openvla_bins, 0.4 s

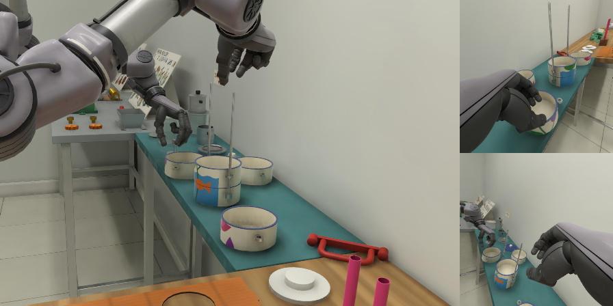R 1 -141 798, -21 66 72, 50 -56 66, 25, tips 15 27 124, 22 67 125, 5 67 125, -11 40 66, -27 37 59. L -161 -33 1244, -2 98 -21, -97 3 23, 25, tips 15 -27 124, 22 -67 125, 5 -67 125, -11 -40 66, -27 -38 60. Base. Camera 414, 5 -96 -28

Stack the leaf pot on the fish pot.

128 128 128 128 128 128 67 128 128 128 128 128 128 128 128 128 128 128 128 128 128 128 127 131 142 118 186 118 66 128 128 128 128 128 128 128 128 128 128 128 128 128 128 128 128 128 128
